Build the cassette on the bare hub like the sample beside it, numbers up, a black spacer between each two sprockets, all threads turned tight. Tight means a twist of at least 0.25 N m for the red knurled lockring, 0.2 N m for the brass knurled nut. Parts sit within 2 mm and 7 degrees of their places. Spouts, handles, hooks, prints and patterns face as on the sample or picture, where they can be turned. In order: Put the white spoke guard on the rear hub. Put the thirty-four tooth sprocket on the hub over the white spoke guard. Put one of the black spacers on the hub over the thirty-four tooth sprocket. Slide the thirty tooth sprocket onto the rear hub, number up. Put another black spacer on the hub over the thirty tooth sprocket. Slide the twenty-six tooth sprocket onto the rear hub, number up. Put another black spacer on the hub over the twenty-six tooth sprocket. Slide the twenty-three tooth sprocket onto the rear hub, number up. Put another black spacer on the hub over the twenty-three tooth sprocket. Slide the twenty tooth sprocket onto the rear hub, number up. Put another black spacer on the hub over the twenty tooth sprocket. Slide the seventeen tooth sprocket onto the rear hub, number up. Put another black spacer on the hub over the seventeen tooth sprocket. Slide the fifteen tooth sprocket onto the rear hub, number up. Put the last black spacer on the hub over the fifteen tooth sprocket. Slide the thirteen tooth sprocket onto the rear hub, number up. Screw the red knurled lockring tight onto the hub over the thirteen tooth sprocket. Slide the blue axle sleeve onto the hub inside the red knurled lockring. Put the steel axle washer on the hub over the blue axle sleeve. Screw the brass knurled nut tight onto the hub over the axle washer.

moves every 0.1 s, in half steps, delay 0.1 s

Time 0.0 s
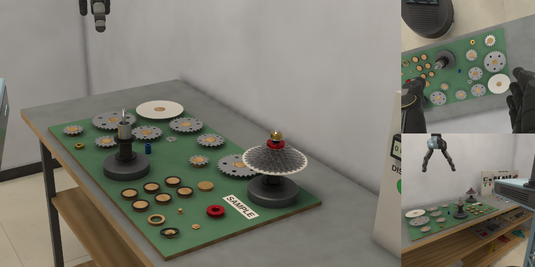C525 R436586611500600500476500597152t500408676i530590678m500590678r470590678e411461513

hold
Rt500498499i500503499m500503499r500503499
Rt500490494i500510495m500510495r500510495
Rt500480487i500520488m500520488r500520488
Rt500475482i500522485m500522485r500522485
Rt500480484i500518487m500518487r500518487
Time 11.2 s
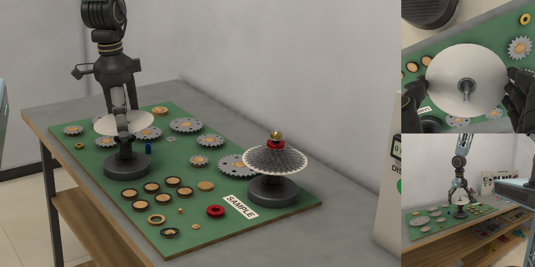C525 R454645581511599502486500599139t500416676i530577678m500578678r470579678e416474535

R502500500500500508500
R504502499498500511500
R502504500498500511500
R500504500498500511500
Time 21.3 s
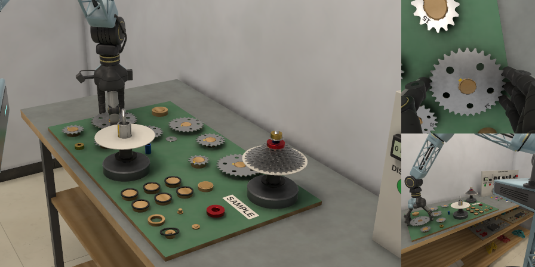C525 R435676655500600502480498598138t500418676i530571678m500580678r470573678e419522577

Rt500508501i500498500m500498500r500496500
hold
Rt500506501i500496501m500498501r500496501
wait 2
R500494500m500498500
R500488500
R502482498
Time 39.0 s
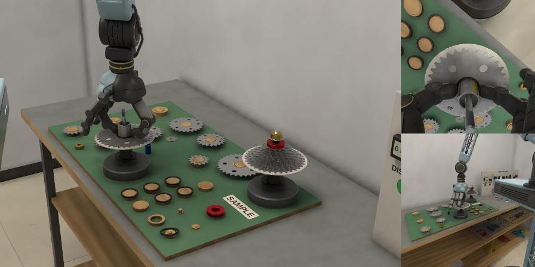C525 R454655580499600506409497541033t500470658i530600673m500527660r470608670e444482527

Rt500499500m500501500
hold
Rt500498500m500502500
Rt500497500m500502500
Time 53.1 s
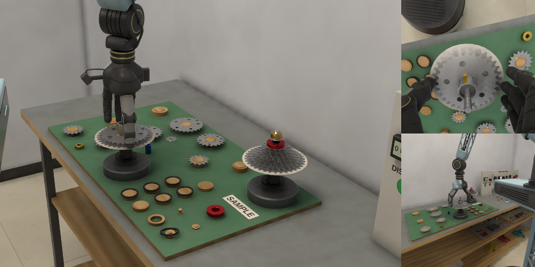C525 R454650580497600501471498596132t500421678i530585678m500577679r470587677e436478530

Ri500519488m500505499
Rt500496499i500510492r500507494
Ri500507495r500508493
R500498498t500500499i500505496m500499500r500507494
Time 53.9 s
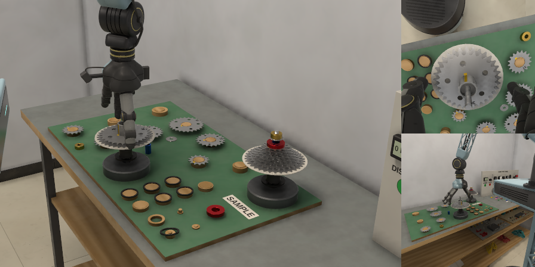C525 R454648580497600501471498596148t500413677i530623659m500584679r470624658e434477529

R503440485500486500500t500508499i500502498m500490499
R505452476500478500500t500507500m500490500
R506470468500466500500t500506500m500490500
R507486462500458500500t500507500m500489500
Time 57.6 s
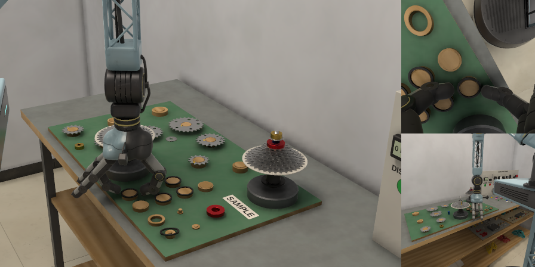C525 R461679547500600500400500505044t500465658i530623659m500532660r470625656e453495537

Rt500506500m500495500
Rt500504500m500501500
Rt500498500m500499500
Rt500500499i500501499m500496499r500497502
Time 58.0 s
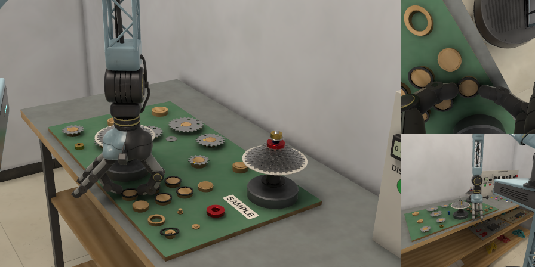C525 R461679547500600500400500505034t500471658i530622659m500528660r470625656e453495537

Ri500497502m500494498r500493506
Rt500501499i500494505r500493506
Rt500502499i500494505m500494498r500492506
Ri500496503r500492506
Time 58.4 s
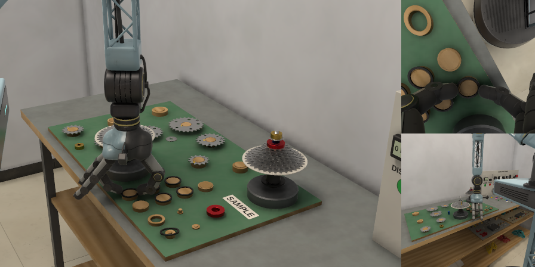C525 R461679547500600500400500505034t500471658i530616664m500528660r470620661e453495537

Rr500492506
Ri500498501r500492505
R500498500i500498501r500492505
R500494500i500497502r500492505
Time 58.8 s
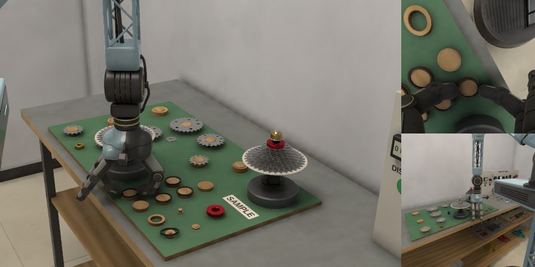C525 R461679547500600500400500505033t500471657i530611668m500528660r470608669e453495537

R500486498i500495503r500493504
R500478498
R500464500
R500442500i500496502
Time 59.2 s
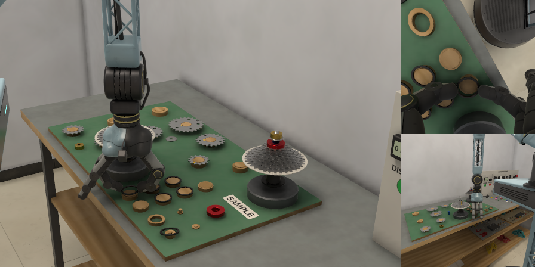C525 R461676547500600500400500505033t500470658i530607670m500527660r470601673e452493535

R500420500
R498404502e483430395
R499396515i500496502e475432397
R495394534e467438409
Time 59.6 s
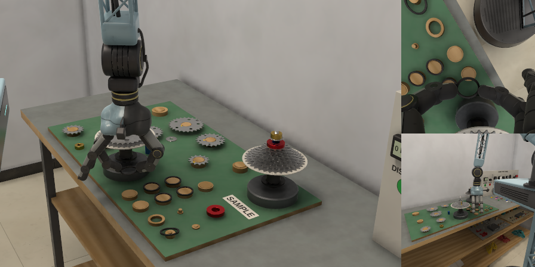C525 R461661547501600500400501505033t500470658i530603672m500527660r470601674e450480518

R491400559
R487412586
R484434603
R483456607
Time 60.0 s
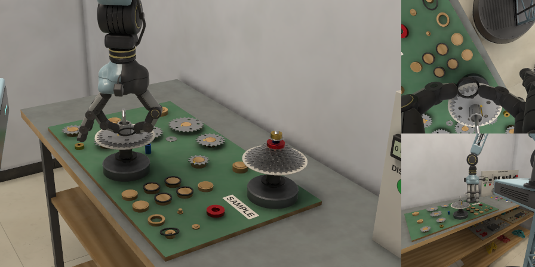C525 R459640558501600500400501505033t500470658i530600674m500527660r470601674e442470505

R484480593
R488498572
R493514544
R496530521
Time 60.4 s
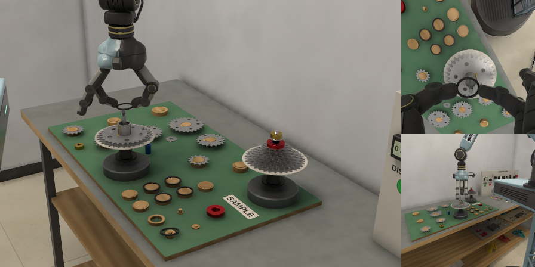C525 R456634577500600499400500505033t500470658i530600674m500527660r470601674e441472511

R499540506
R500546500
R500540498
R498528498
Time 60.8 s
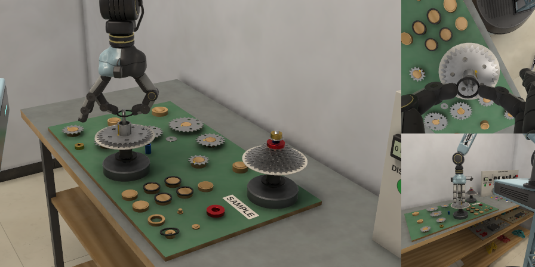C525 R455642580500600499400500505033t500470658i530600674m500527660r470601674e445476517

R500514500
R500504500
hold
hold
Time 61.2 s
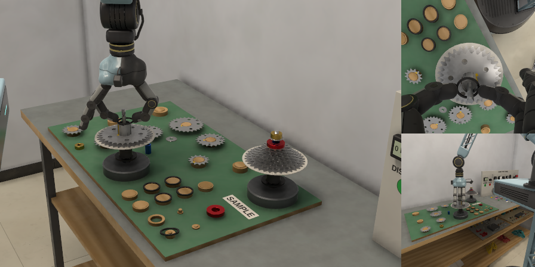C525 R455646580500600500400500505033t500470658i530600674m500527660r470601674e446478520

R497500496509500502500
R497502495517498505500
R498502492522500506500
R497502495522500506500
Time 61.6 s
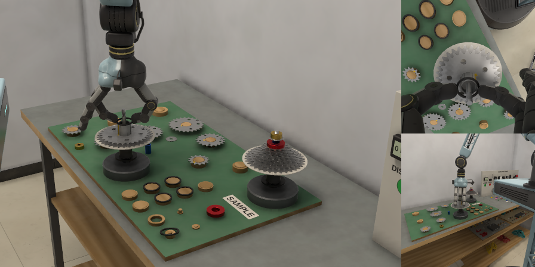C525 R455646579498600507400498504033t500470658i530600674m500527660r470601674e447478517

R498504498515500503500
R498504498508498500500
R500502502
R500502502
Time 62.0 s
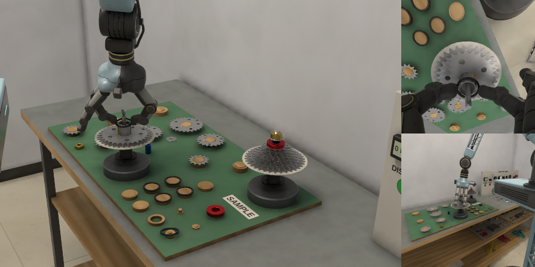C525 R454647579497599516400496504033t500470658i530600674m500527660r470601674e450478512

R500500502
R501500504496500501500
R501500504490500502500
R500504502484500501500
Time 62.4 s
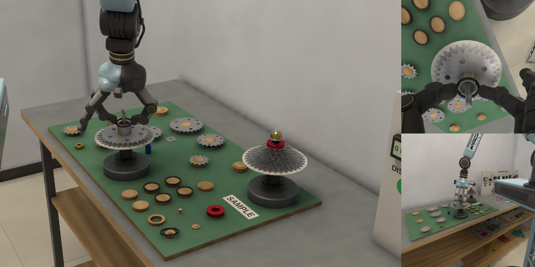C525 R454647580496599515400496504033t500470658i530600674m500527660r470601674e451478513

R500504502484500501500
R500504502484502501500
R500502500488500500500
R500502500492500500500
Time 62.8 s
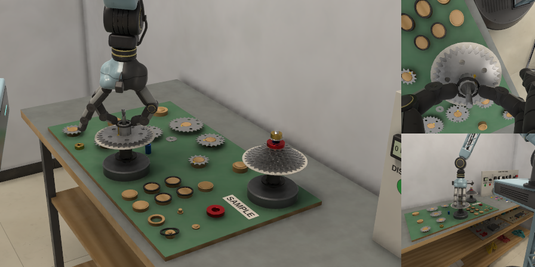C525 R455648580495600503400495505033t500470658i530600674m500527660r470601674e451480517

hold
hold
R500506498
R500512498
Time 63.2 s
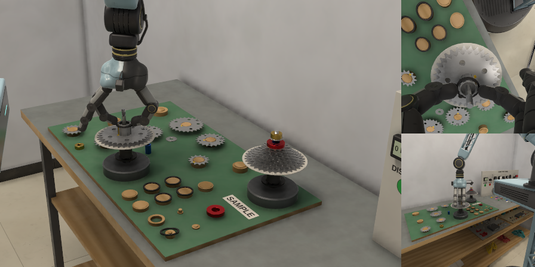C525 R455648580495600501400495505033t500470658i530600674m500527660r470601674e451481518

R500520500
R500524500
R500522500
R500516500
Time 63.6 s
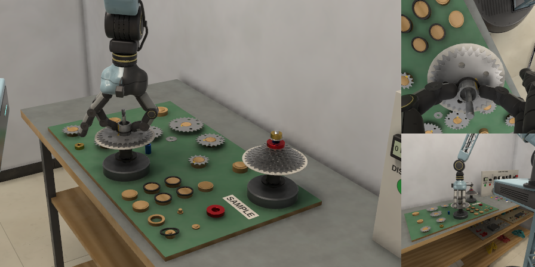C525 R454653580495600501400495505033t500470658i530600674m500527660r470601674e452484522

hold
hold
hold
hold
Rt500501500m500497499
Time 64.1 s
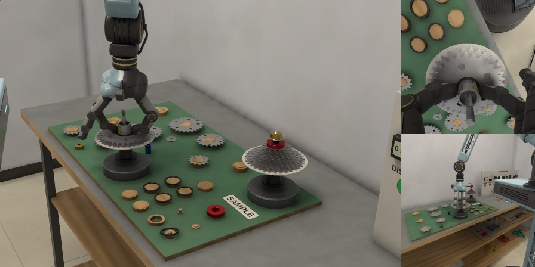C525 R454654580495600501400495505033t500470658i530600674m500527660r470601674e452484522

Rt500499500m500499500
Rm500501500
Rt500499500
Rt500498500m500502500
Rm500502500
Rt500495500i500502499m500505500r500502499
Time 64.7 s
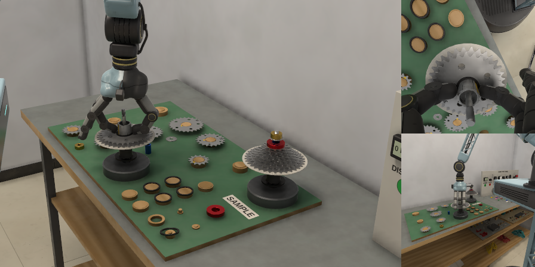C525 R454654580495600501400495505035t500469658i530600674m500528660r470601674e452484522

Ri500513492r500512493
Ri500516490r500516490
Ri500516489r500516489
Ri500512491r500512491
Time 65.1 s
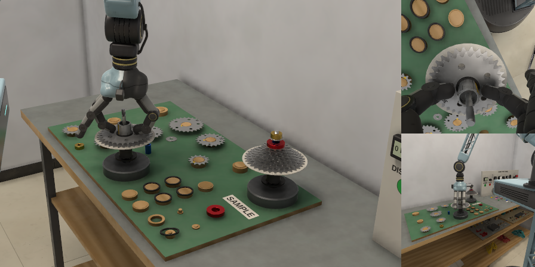C525 R454654580495600501400495505044t500465657i530611668m500533661r470611668e452484522

Ri500509493r500508493
R500496498r500505496
R500486498r500503497
R500472500
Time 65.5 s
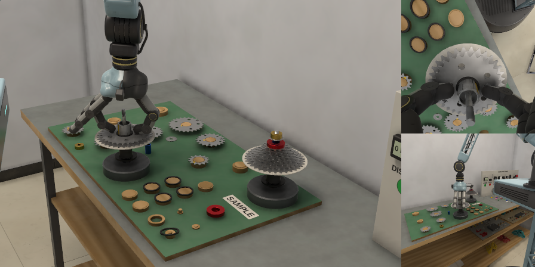C525 R454653580495600501400495505045t500465658i530624658m500533661r470623658e452484522

R502458502
R509458513500502500500i500500499e484480483
R516472527500506500500e492494500
R529490553500512500500i500502498
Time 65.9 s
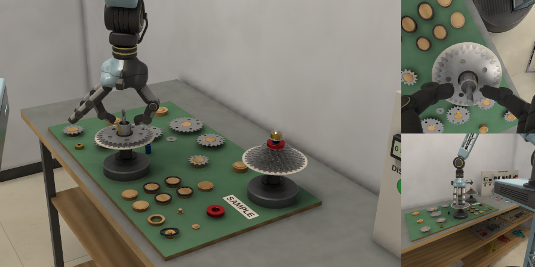C525 R455645581496600501400495506045t500465658i530623659m500533661r470624657e450480518

R544500579500518498500i500503497
R557506599500522498500i500503497
R559512613500526498500i500505496
R564522616500526498500
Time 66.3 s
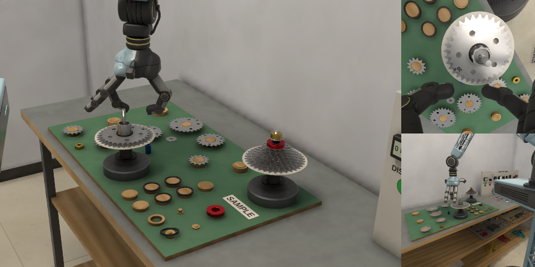C525 R465645599496600501402496520045t500465658i530620661m500533661r470624657e454489528

R566532617500526498500i500505496
R566538617499526496500
R566542617501526496500i500501499
R562542614501526496500
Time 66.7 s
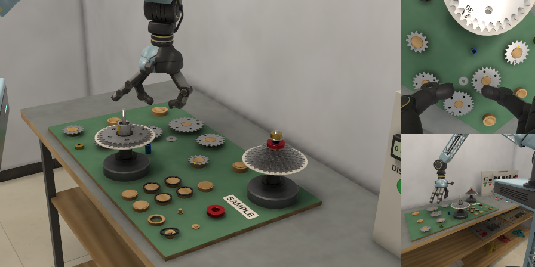C525 R477651620497600500407497536045t500465658i530625657m500533661r470624657e458502540

R558542605502524498500
R548538586502520498500
R537534562501514496500
R522524538501508496500
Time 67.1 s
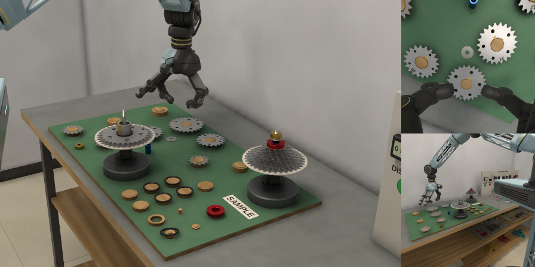C525 R489659642497600500414498552045t500465658i530625657m500533661r470624657e460522554

R510514518502504498500
R503508504
R502502500
hold
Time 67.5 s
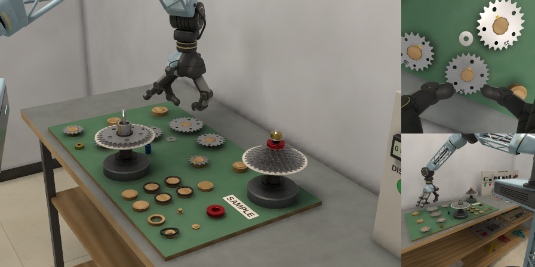C525 R492663647499600500416499555045t500465658i530625657m500533661r470624657e460528558

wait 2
Rt500498503i500498501m500502502r500499501
Rt500490512i500490508m500514512r500491508
Rt500466520i500479515m500535518r500479515
Rt500453516i500473517m500543515r500473517
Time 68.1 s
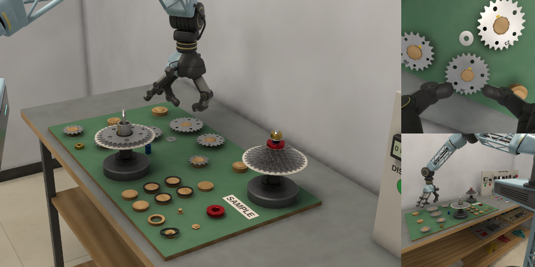C525 R492663647499600501416499555053t500462662i530621660m500538665r470622659e460528558

Rt500456506i500476514m500536506r500475514
Ri500485507
Rt500487497m500511498
Rm500506499
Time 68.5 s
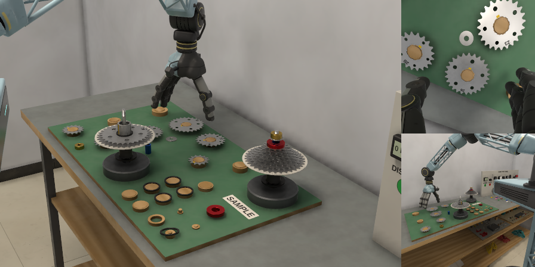C525 R492663647499600501416499555149t500412677i530593677m500584679r470593677e460528558

Rm500504499
R500504498t500503500i500497500m500496500r500496500
R500514498t500507500i500493500m500492500r500493500
R500524498t500510500i500491500m500490500r500491500
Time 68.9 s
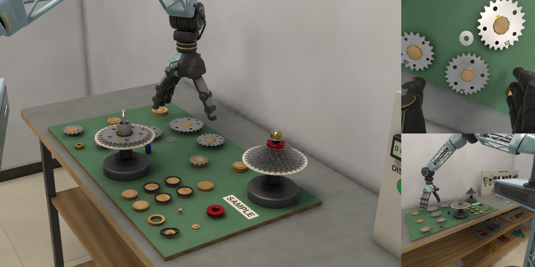C525 R492663647499600501416499555152t500408676i530589678m500589678r470589678e460528558

R500530500t500510500i500490500m500490500r500490500
R502534498t500509500i500490500m500490500r500490500
R502534498502500500500t500508499i500490499m500492499r500490499
R500528498t500507499i500496499m500497499r500497499
